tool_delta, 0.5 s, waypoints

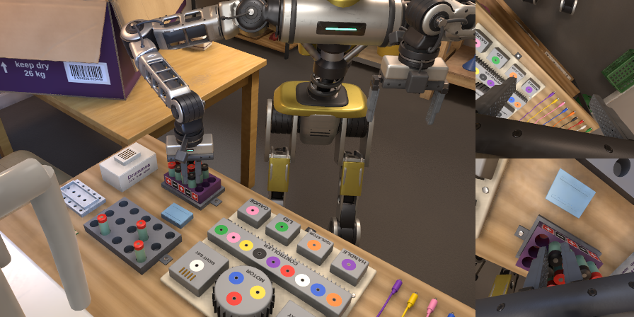R -112 724 844, -1 100 0, -99 -1 -11, 20. L 334 475 750, 0 100 0, 100 0 -7, 110. Base. Camera 797, 0 62 79, 100 -1 0

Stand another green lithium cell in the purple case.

R501501491500500499515 L500500500 B500500500
